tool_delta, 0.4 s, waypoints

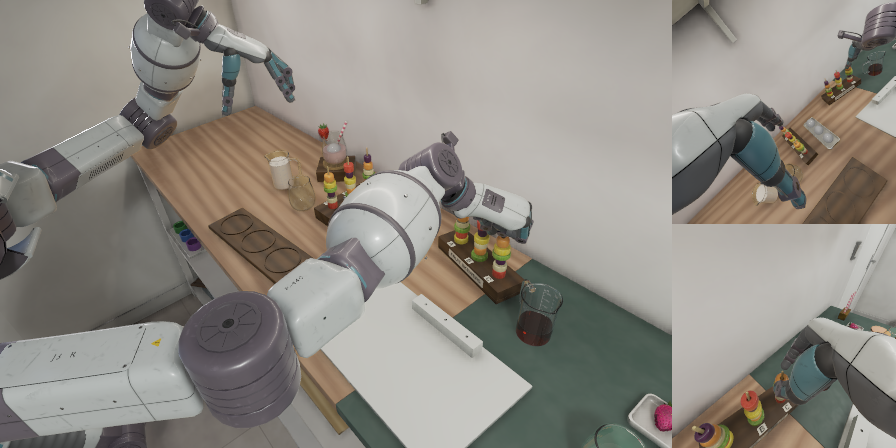R 279 591 712, 23 88 41, 87 0 -49, 12, tips 21 36 153, 23 81 155, 9 54 92. L -214 357 955, 0 100 0, -95 0 -32, 119, tips 21 14 152, 30 -130 154, 6 -130 154. Base. Camera 756, -7 60 80, 99 11 0

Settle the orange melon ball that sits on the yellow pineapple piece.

R508495475500500500511t500492500i499507500m500500500 L500500500
